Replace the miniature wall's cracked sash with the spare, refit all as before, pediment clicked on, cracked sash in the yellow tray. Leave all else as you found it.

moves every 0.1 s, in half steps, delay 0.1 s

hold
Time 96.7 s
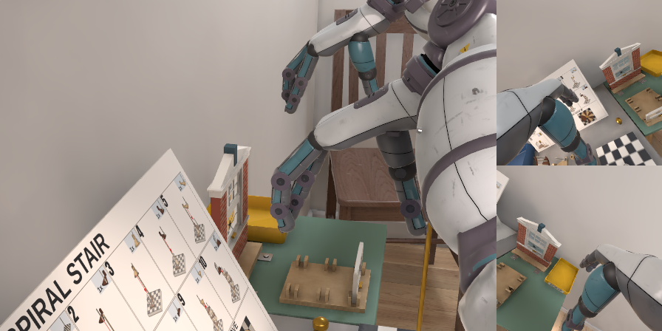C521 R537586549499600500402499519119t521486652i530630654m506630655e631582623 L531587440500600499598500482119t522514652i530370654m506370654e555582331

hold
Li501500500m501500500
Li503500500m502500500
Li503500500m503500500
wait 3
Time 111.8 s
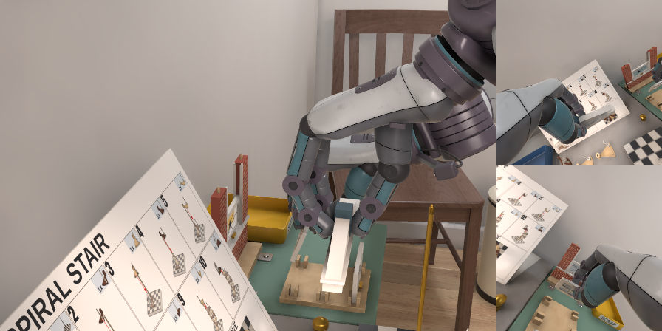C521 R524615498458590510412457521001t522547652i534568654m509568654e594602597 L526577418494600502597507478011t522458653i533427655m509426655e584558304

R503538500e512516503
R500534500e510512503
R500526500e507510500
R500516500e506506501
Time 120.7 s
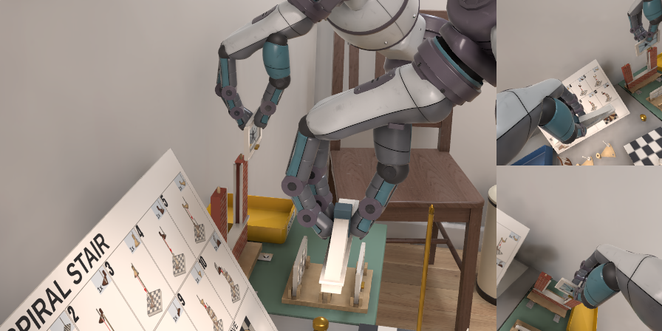C521 R505578511499600500403499522002t522546652i533567654m509568654e583571597 L526577417494600502597507478011t522458653i533427655m509426655e584558304

R569512561495500481500e573466560
R542542568494500479500e568504549
R508568570495500481500e555526536
R481582565495500484500e540532523
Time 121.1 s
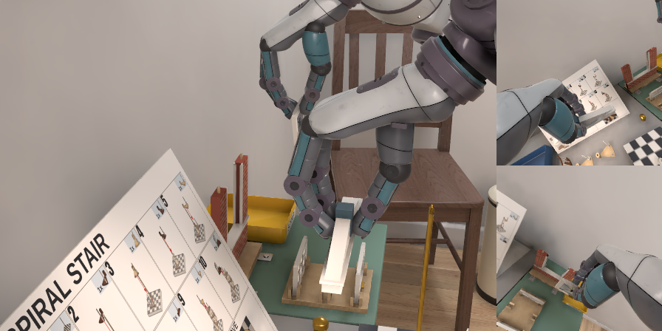C521 R520579523510599497403510522002t522546652i533567654m509568654e598564610 L526576417493600502597507478011t522458653i534427655m509426655e584558304

R469588559496500485500
R468588557498500487500
R467586555499500488500
R467586555497500490500
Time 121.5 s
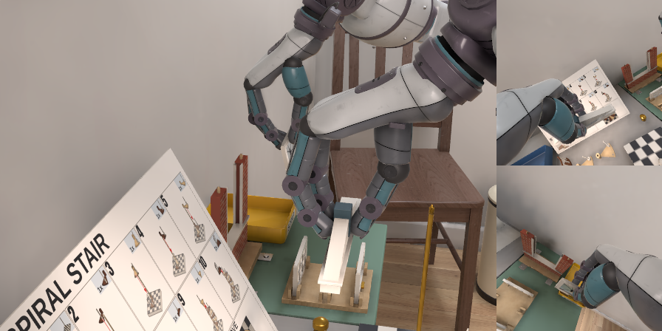C521 R515597536521598495405522522002t522546652i533567654m509568654e605571614 L526577418494600502597507478011t522458653i534427655m509426655e584558304

R469580551498500491500e512524503
R476570544500502493500
R485552527499502496500e507526500
R494542512e507528500
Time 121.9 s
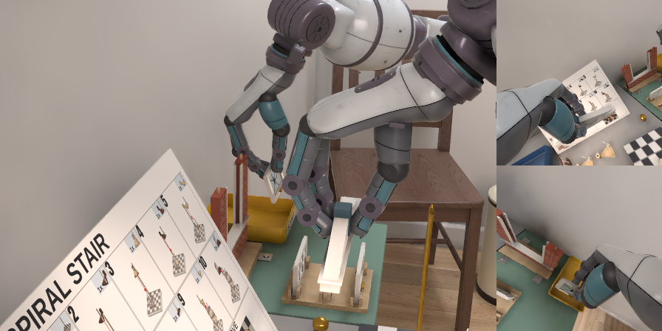C521 R509613546529596493407530521002t522546652i533567654m509568654e607577614 L526576418493600501597507478011t522458653i534427655m509426655e584558304

R498526504
R500514500
hold
R500502500
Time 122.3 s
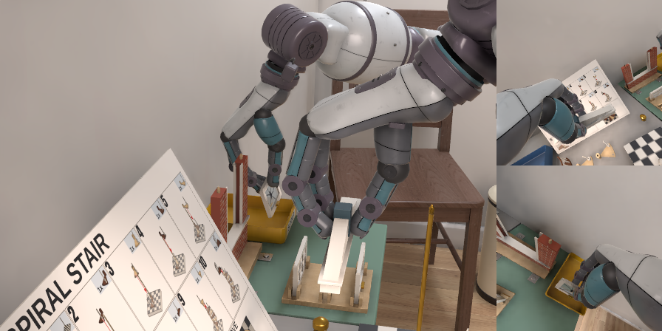C521 R508620548530595493407530522002t522546652i533567654m509568654e608581614 L526577418494600501597507478011t522458653i534427655m509426655e584558304

hold
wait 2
R498514501
R497530502500502497500
R498540501
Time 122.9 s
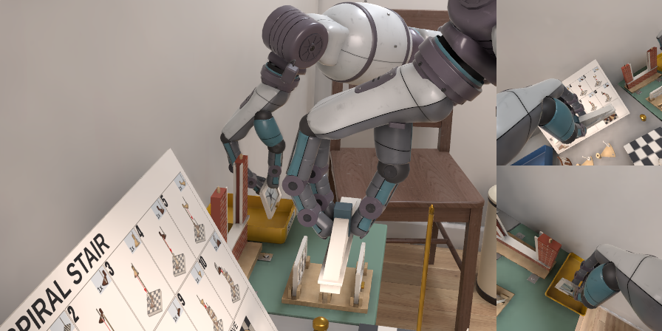C521 R508622548529595493407530522002t522546652i533567654m509568654e608582614 L526576418494600502597507478011t522458653i534427655m509426655e584558304

R499538498
R500528500
R500516500t501508497i499495498m500496498
R500510500500500503500t500503499i500498499m500499499
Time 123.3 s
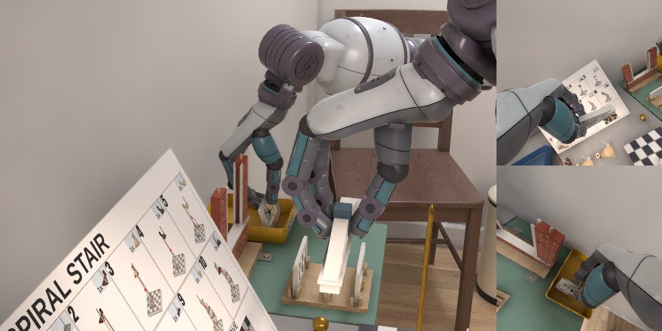C521 R508628548531595493408532523002t522546652i533567654m509568654e608584613 L526577418494600501597507478011t522458653i534427655m509426655e584558304

R500508500501500504500t500499500i500501500m500501500
R502508499501500504500
R502510499501500504500t500499500i500501500m500501500
R500508500501500504500i500501500m500501500
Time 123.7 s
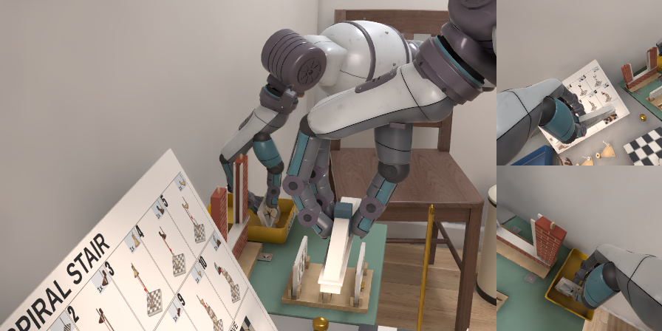C521 R508630548528596493407529523004t521544652i534568654m509569654e609585614 L526576418494600502597507478011t522458653i534427655m509426655e584558304

R500508500501500504500t500497500i500503500m500503500
R500506500501500504500t500493500i500509500m500508500
R500506500501500504500t500490500i500512500m500512500
R500506500502500506500t500488501i500514501m500513501
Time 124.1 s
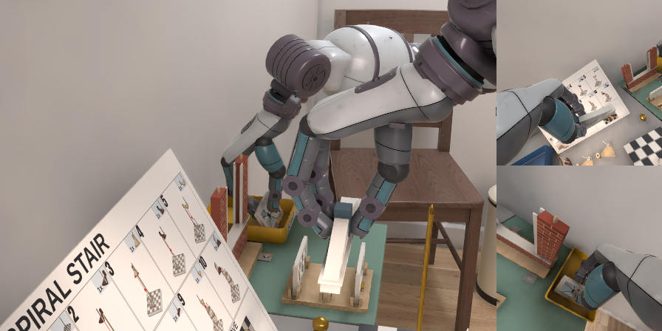C521 R507632548525597494406526523011t521541652i534572654m509573654e611586614 L526577418494600502597507478011t522458653i534427655m509426655e584558304

R500508500t500488501i500513501m500512501
R500508500501500504500t500488500i500511500m500511500
R498506501501500504500t500493500m500507500
R494504502502500506500t500497500
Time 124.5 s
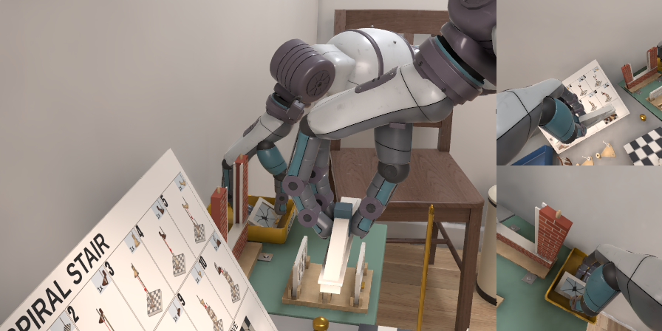C521 R507633548522598495405522523046t521524653i534590655m509590654e612587615 L526577418494600502597507478011t522458653i534427655m509426655e584558304

R490502503502500506500
R490502503500500507500t500501500
R490502503
R494502502500500503500
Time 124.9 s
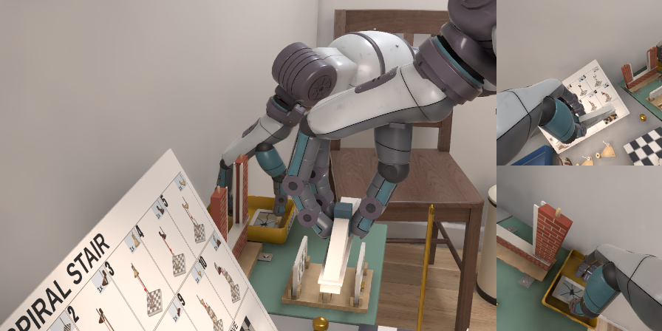C521 R505634549518598496404518523049t521523653i534592655m509592654e613587615 L526577418494600502597507478011t522458653i534427655m509426655e584558304

R497500500501500502500
hold
hold
R500484500t500503500i500497500m500497500e500488503
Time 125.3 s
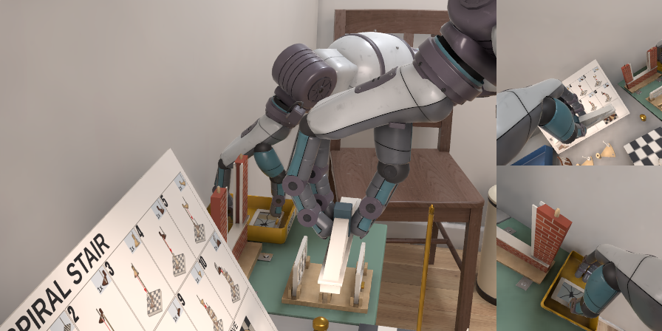C521 R504634549517599496404517523048t521524653i534592655m509592654e613588615 L526577418494600501597507478011t522458653i534427655m509426655e584558304

R502466499t500507500i500493500m500493500e497480502
R511444492501500502500t500510500i500490500m500490500e498476504
R527434479500500503500t500504500i500495500m500495500e502476506
R548436461501500504500t500503500i500496500m500496500
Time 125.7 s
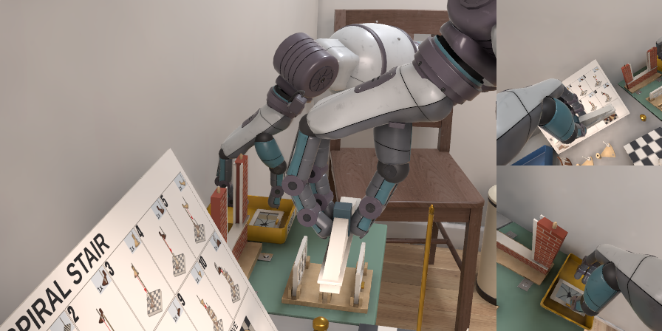C521 R506626548516599496404516523032t521532653i534584655m509584655e613583616 L526577418494600501597507478011t522458653i534427655m509426655e584558304

R567444446502498506500t500499500i500499500m500499500
R577450436503498508500t500503499i500498499m500498499
R576454432502500509500t500501500i500499500m500499500
R571464425502500509500t500499500i500501500e492490499
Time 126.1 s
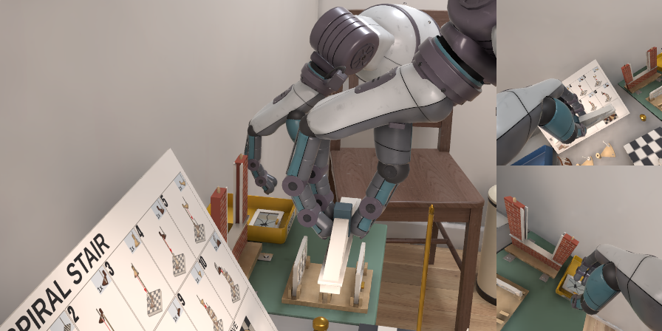C521 R520614536510600498403510523028t521533653i534581654m509582654e615581617 L526576418494600502597507478011t522458653i534427655m509426655e584558304

R568474418502498506500t500504500i500498500m500498500e474494489
R561488411502498506500t500500501i500499500m501500500e456502478 Lt502485495i498507497m500507497
R552504403502498506500t500502500m500499500e440514468
R544518399503498508500m500501500e429524456
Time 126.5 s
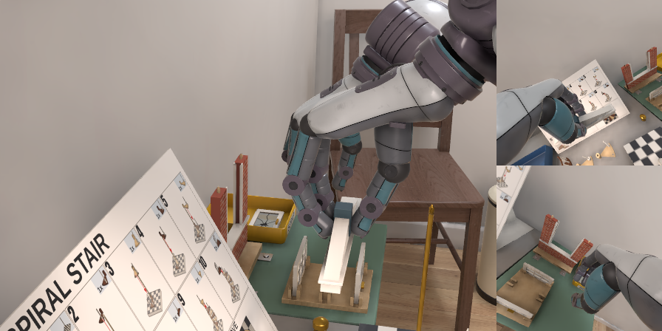C521 R532609522504600499403504523026t521535653i534580654m509580654e610580615 L526576418494600501597507478011t522458653i534427655m509426655e584558304

R536524399502498509500i500501500e425530444
R531526406500500507500e424532437
R528526418501500504500e432530441
R517528447
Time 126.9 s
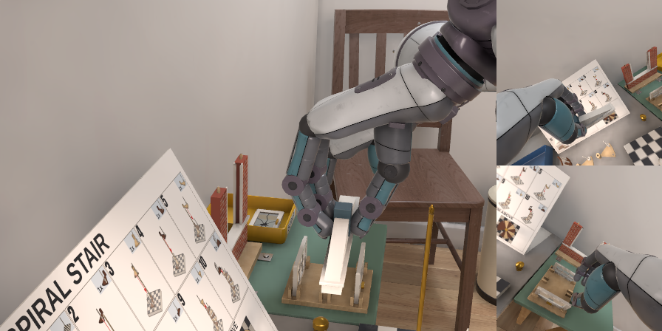C521 R540614501497600500402497522026t521535653i534581654m509581654e595586604 L526576418494600501597507478011t522458653i534427654m509426655e584558304

R508532474501498502500
R502524493
R503516498
hold
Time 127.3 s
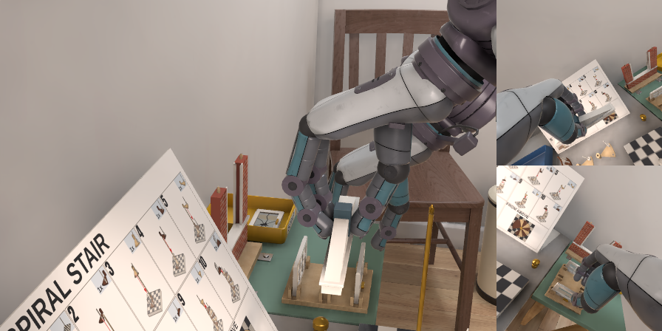C521 R543620494496600501402495521026t521535653i534581654m509581654e590591599 L526577418494600501597507478011t522458653i534427654m509426655e584558304

hold
hold
R498500501
hold
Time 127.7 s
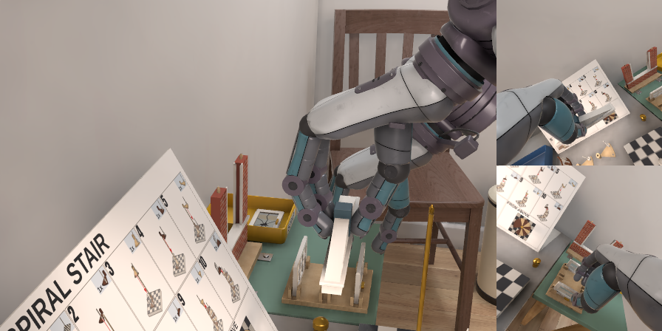C521 R543620493496600501402496521026t521535653i534581654m509581654e590591599 L526577418494600502597507478011t522458653i534427654m509426655e584558304

hold
hold
R500512500t500502500i500498500m500497500
R500524500498502501500t500504500i500496500m500495500
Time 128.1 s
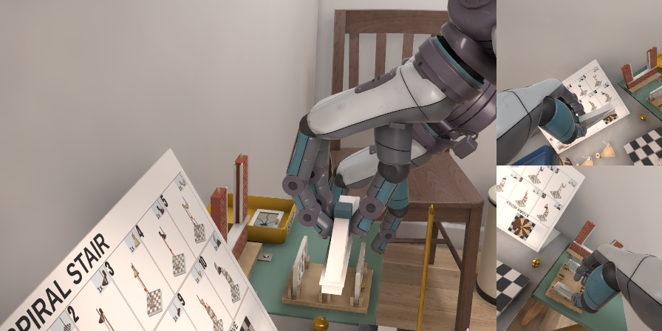C521 R542620494496600501402495521026t521535653i534581654m509581654e590591599 L526577418494600502597507478011t522458653i534427654m509426655e584558304

R500530500
R500526500t500503500i500496500m500497500
R500518500i500499500
R500510500t500499500
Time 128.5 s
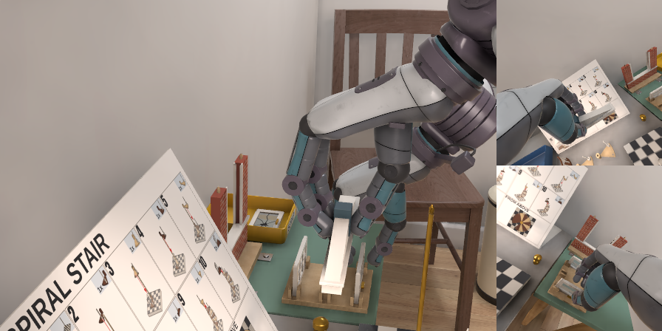C521 R542626494495600500403495522017t522539653i534577654m509576654e592595599 L526577418494600502597507478011t522458653i534427654m509426655e584558304

R500506500t500501500i500499500m500499500
Rt500506499i500497500m500497499e501494504
Rt500499500i500501500m501500500
Rt500503499i500499499m500498499
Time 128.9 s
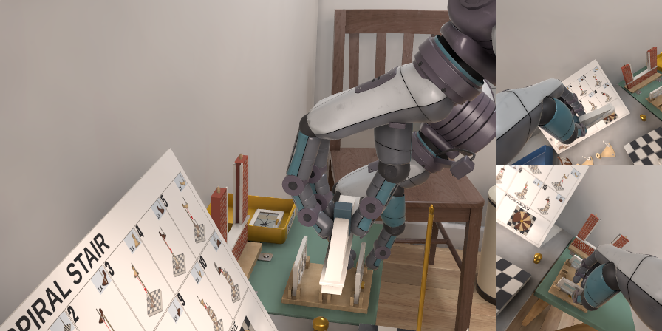C521 R542627494495600500403495522012t522542653i534575654m509574654e592595599 L526576418494600501597507478011t522458653i534427654m509426655e584558304

Rt500499501i500499501m500500501
Rt500503501i500497501m500496501
Ri500496501
Rt500505500i500493500m500494500
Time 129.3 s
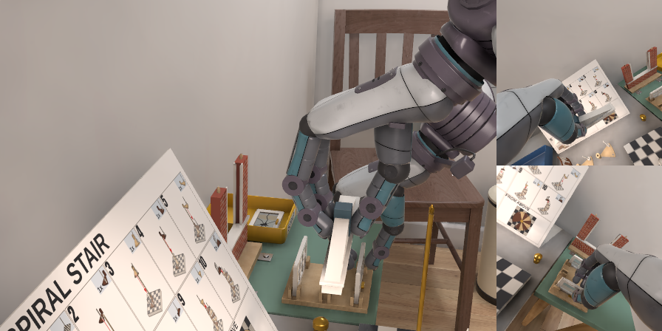C521 R542627494495600500403495522010t522542653i534574655m509572655e592595599 L526577418494600502597507478011t522458653i534427654m509426655e584558304

Rt500505500i500493500m500494500
Rt500505499i500493499m500494499
Ri499497499m499498499
Rt501510496i499496497m499497497
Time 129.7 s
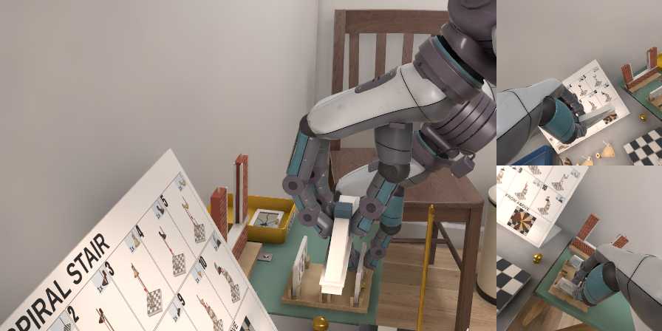C521 R542627494495600500403495522003t522545654i534567655m509568655e592595599 L526577418494600502597507478011t522458653i534427654m509426655e584558304

Rt501515495i498494497m499494496
R500498500
R500484500
R498464501
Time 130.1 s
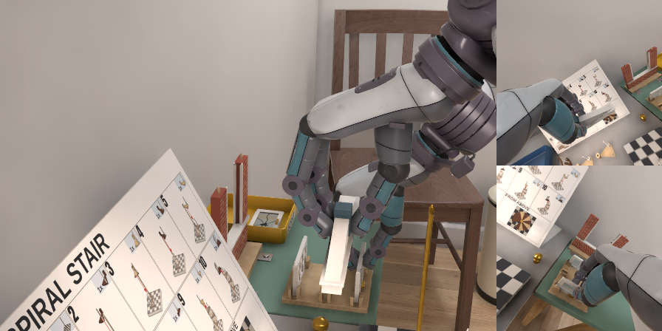C521 R542626494495600500403495522001t521546653i533568655m509568654e592594599 L526577418494600501597507478011t522458653i534427654m509426655e584558304

R488440504
R475424507503500500500e477454500
R453416511e474444495
R438416514504500499500e474444492
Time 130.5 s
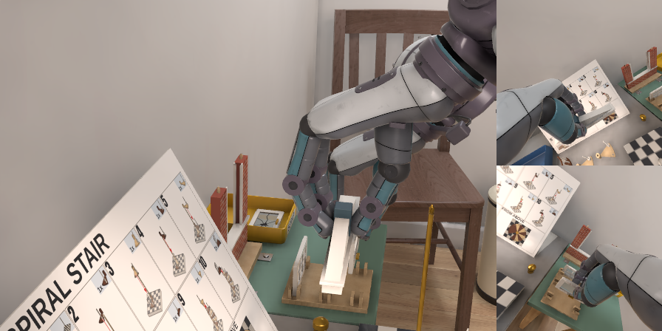C521 R539614495495600501403495522001t521547653i533568655m509568654e589589599 L526576418494600501597507478011t522458653i534427654m509426655e584558304

R431414518504500499500e476426495 Lt501486495i499507498m499508496
R429416519504500499500e480412500
R425420520504500499500e482426496
R419428522504500499500e482448489
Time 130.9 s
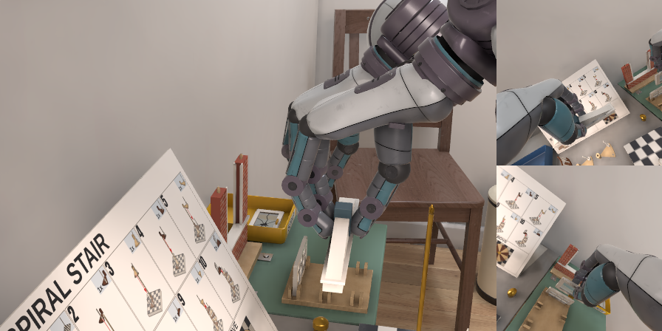C521 R522594499496600505403495522001t521547653i533568655m509568654e583570597 L526577418494600501597507478011t522459653i534427654m509427655e584558304

R411440525504500499500e481464485
R407450526e480472480
R408460525503500500500e481476482
R417470523504500502500e483482485
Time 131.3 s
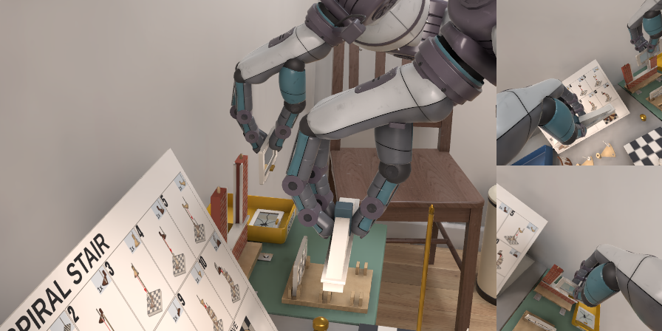C521 R503582504498600507402496522001t521547653i533568655m509568654e579563594 L526576418494600501597507478011t522459653i534427654m509427655e584558304

R442494516e489494488
R469512509
R488520504
R498516501
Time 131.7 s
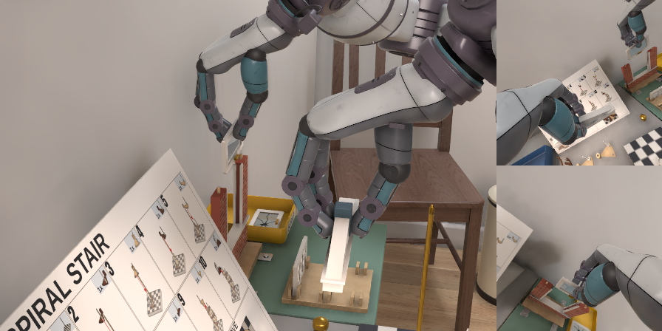C521 R495582507498600509403496522001t521547653i533568655m509568654e577562592 L526577418494600501597507478011t522459653i534427654m509427655e583558304

R500508500501500502500
hold
hold
hold
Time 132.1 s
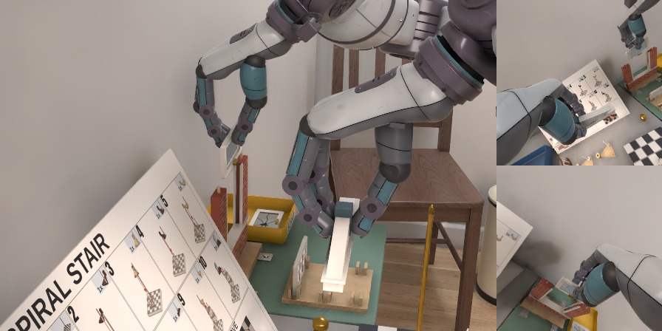C521 R494584507497600509403495522001t521547653i533568655m509568654e577563592 L526577418494600502597507478011t522459653i534427654m509427655e584558304

hold
R500508497
R498516494501498502500
R498518497
R499514498
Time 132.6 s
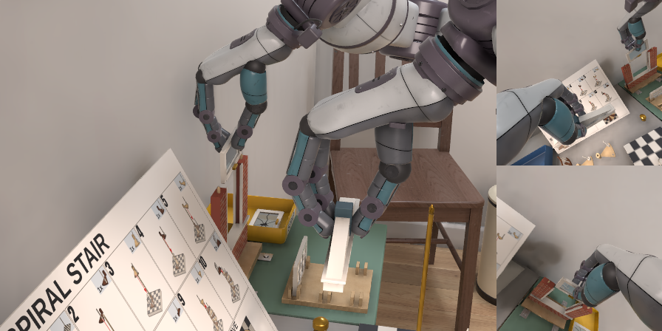C521 R494587506496599510402494521001t521547653i533568655m509568654e577565592 L526577418494600502597507478011t522459653i534427654m509427655e584558304

R500508500
R500506497
R499504496
R499504496 Lm499507498
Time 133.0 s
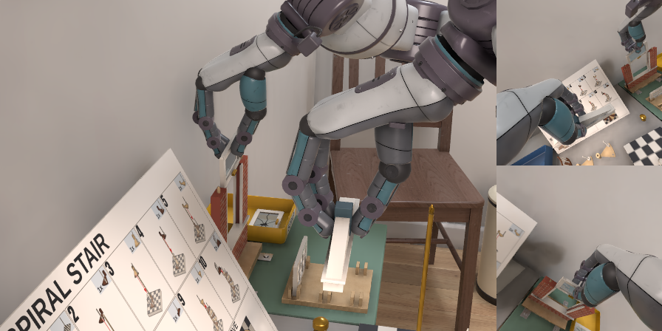C521 R494588506496599510402494521001t521547653i533568655m509568654e577566592 L526576418494600501597507478011t522459653i534427654m509427655e584558304

R499506498
R500510500497500500500
R501514504493500500500
R502516506490500503500
